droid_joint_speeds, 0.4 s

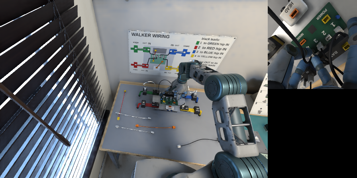R joints 57 -73 53 70 1 57 12, 624 -9 96, 1 0 -100, 100 5 1, 2, tips 0 -13 157, 104 0 152, 0 8 155, -31 0 158. Torso joints 581. Base. Camera 15 178 809, 65 13 -75, 19 -98 0

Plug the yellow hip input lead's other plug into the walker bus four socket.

[0.00, 0.00, 0.01, 0.00, 0.00, -0.02, 0.00, 1.00, 0.000, 0.000, 0.000, 0.000, 0.000, 0.000, 0.000, 0.000, 0.000, 0.000, 0.000, 0.000, -0.001, 0.000, 0.000, 0.000]
